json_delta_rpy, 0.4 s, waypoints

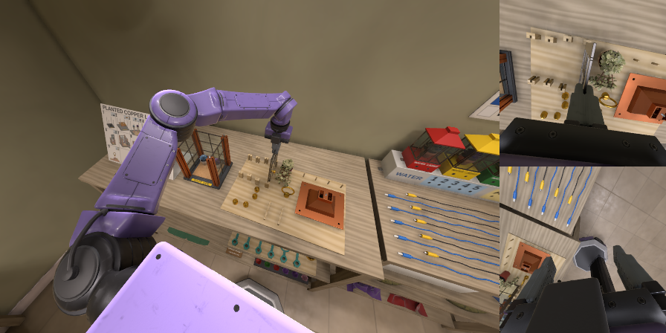R 462 -480 400, 0 0 -100, -71 -71 0, 94. L 628 160 195, 6 1 -100, 8 -100 0, 3. Base. Head 26 50. Camera 120 34 693, 58 28 -77, 44 -90 0

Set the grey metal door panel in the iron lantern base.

{"right": {"position": {"x": -0.8, "y": -0.1, "z": 0.3}}, "left": {"position": {"x": -1.2, "y": 5.8, "z": 62.5}, "rotation": {"roll": -0.1, "pitch": -0.1, "yaw": -4.5}, "grip": 0.00}}
